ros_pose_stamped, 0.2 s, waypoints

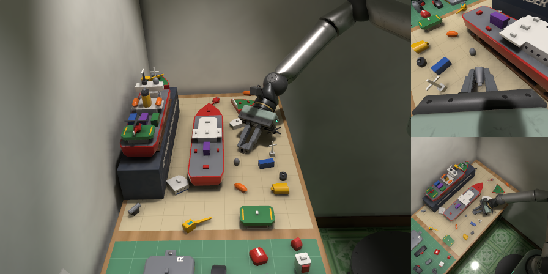R 605 -50 16, 46 68 -57, 82 -57 0, 20. Camera 660 850 649, 6 -83 -55, -100 -3 -6
pose: {position: {x: 0.6050, y: -0.0496, z: 0.0164}, orientation: {x: -0.786, y: -0.413, z: -0.407, w: 0.216}}
gripper: {position: 0.0196}

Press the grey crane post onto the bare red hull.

pose: {position: {x: 0.6057, y: -0.0497, z: 0.0390}, orientation: {x: -0.784, y: -0.413, z: -0.410, w: 0.214}}
gripper: {position: 0.0145}
